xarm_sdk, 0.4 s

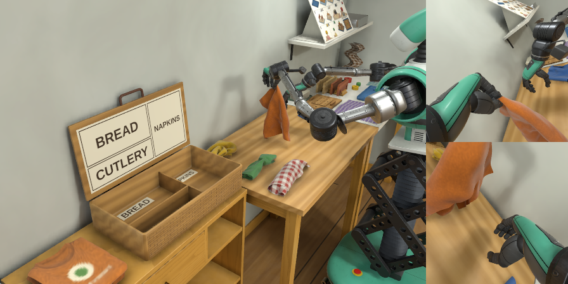R 586 -61 916, 2 1 -100, 94 35 2, 45, tips 15 17 124, 21 76 126, 4 77 125, -12 78 122, -28 79 109. L 605 106 1079, 25 -33 -91, -55 72 -42, 0, tips 13 -40 125, 21 -51 126, 5 -49 125, -13 -47 121, -28 -49 109. Base. Camera -218 1688 1712, 53 -71 -46, -80 -59 0
right.set_servo_cartesian([586.0, -61.4, 915.9, 178.9, -0.4, 110.7])
right.set_gripper_position(395)
right.move_thumb(14.9, 16.9, 124.3)
right.move_index(21.2, 76.5, 125.5)
right.move_middle(4.1, 76.7, 125.3)
right.move_ring(-12.5, 77.6, 121.6)
right.move_little(-27.9, 78.7, 109.3)
left.set_servo_cartesian([604.9, 105.8, 1079.1, -155.2, -0.1, -142.9])
left.set_gripper_position(0)
left.move_thumb(13.3, -40.4, 125.0)
left.move_index(20.6, -50.7, 125.7)
left.move_middle(4.7, -49.3, 124.8)
left.move_ring(-13.0, -47.1, 121.2)
left.move_little(-27.6, -48.8, 108.8)
base.move(0.0, 0.0, 0.0)

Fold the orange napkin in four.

right.set_servo_cartesian([586.1, -61.3, 916.2, 178.8, -0.4, 110.7])
right.set_gripper_position(399)
right.move_thumb(15.0, 17.3, 124.2)
right.move_index(21.1, 76.4, 125.5)
right.move_middle(4.1, 76.8, 125.3)
right.move_ring(-12.5, 77.7, 121.6)
right.move_little(-27.7, 78.8, 109.2)
left.set_servo_cartesian([582.6, 109.8, 1117.7, -150.2, 0.1, -145.5])
left.move_thumb(16.4, -61.3, 116.6)
left.move_index(19.6, -38.3, 120.9)
left.move_middle(4.9, -44.9, 122.6)
left.move_ring(-13.0, -47.0, 121.2)
base.move(0.0, 0.1, 0.0)
